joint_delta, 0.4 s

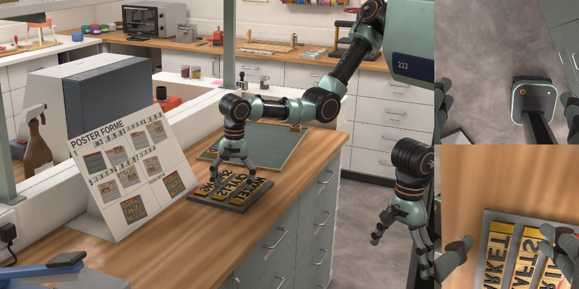R joints 33 2 70 1 -103 46, 587 -262 88, 0 -2 -100, 68 -74 2, 79, tips 0 -49 146, 12 47 147, -12 47 147. L joints 18 8 96 8 -114 91, 497 281 107, 0 0 -100, 0 -100 0, 126, tips 0 75 145, 12 -74 147, -12 -74 147. Torso joints 846. Base. Camera 1379 934 760, -49 -79 -36, -85 52 0

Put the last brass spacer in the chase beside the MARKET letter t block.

R593532479530425486511t500495500i500506500m500506500 L500500500500500500500 B500500500
